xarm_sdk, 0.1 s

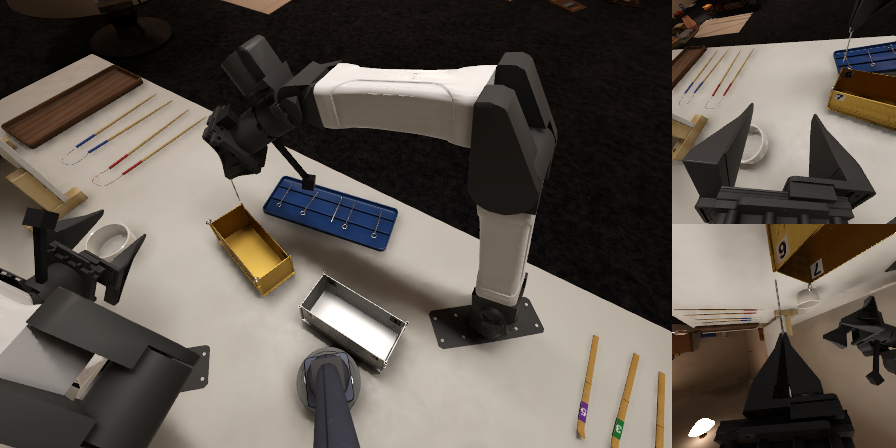R 349 128 959, 14 79 -60, -99 16 -1, 2. L 264 312 950, 84 -34 -43, -51 -78 -37, 75. Camera -75 -1 1394, 55 -8 -83, -15 -99 0
right.set_servo_cartesian([348.8, 128.3, 958.6, -178.7, 53.4, -98.0])
right.set_gripper_position(26)
left.set_servo_cartesian([264.3, 311.6, 949.8, -139.2, -55.4, -68.4])
left.set_gripper_position(850)

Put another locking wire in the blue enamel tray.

right.set_servo_cartesian([348.0, 128.0, 959.1, -179.9, 53.3, -99.5])
right.set_gripper_position(0)
left.set_servo_cartesian([264.4, 311.5, 950.0, -139.2, -55.4, -68.5])
